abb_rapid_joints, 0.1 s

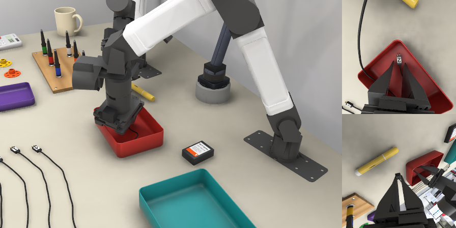R joints 44 -38 145 41 89 55, 191 -122 78, 38 38 -85, 9 89 44, 11. L joints 43 28 97 51 73 69, 280 -24 21, -15 -26 -95, -45 88 -17, 25. Camera 728 663 557, -55 -64 -54, -77 64 3
T_ROB_R: MoveAbsJ [43.9,-38.0,145.2,40.5,89.3,54.5], vmax, fine, tool0;
T_ROB_R: g_MoveTo 10.8;
T_ROB_L: MoveAbsJ [42.7,28.3,96.5,51.0,73.2,69.1], vmax, fine, tool0;
T_ROB_L: g_MoveTo 25.5;

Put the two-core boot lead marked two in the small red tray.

T_ROB_R: MoveAbsJ [44.0,-37.9,145.2,40.4,89.4,54.7], vmax, fine, tool0;
T_ROB_R: g_MoveTo 7.1;
T_ROB_L: MoveAbsJ [42.7,27.4,95.3,53.5,73.2,69.1], vmax, fine, tool0;
